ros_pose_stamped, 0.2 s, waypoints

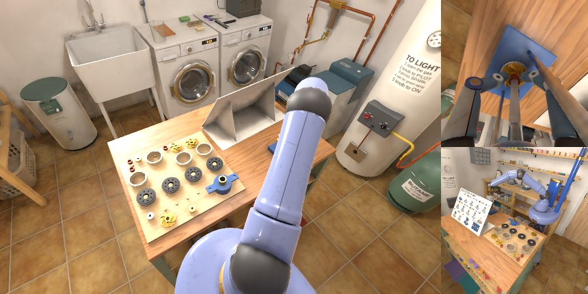R 424 -462 57, 0 0 -100, 100 3 0, 26, tips 0 -21 147, 18 10 147, -18 11 147. Base. Head -29 49. Camera 9 113 754, 58 -32 -75, -48 -88 0
pose: {position: {x: 0.4236, y: -0.4617, z: 0.0565}, orientation: {x: -0.695, y: -0.719, z: -0.003, w: 0.000}}
gripper: {position: 0.0256}
thumb: {thumb_x: 0.0000, thumb_y: -0.0207, thumb_z: 0.1468}
index: {index_x: 0.0178, index_y: 0.0103, index_z: 0.1468}
middle: {middle_x: -0.0181, middle_y: 0.0109, middle_z: 0.1468}
base: {forward: 0.0000, left: 0.0000, turn_left: 0.000}
head: {pan: -0.499, tilt: 0.849}

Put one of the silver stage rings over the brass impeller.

pose: {position: {x: 0.4234, y: -0.4617, z: 0.0919}, orientation: {x: -0.695, y: -0.719, z: -0.003, w: 0.000}}
gripper: {position: 0.0257}
thumb: {thumb_x: 0.0000, thumb_y: -0.0208, thumb_z: 0.1468}
index: {index_x: 0.0183, index_y: 0.0109, index_z: 0.1468}
middle: {middle_x: -0.0189, middle_y: 0.0115, middle_z: 0.1468}
base: {forward: 0.0001, left: 0.0001, turn_left: 0.000}
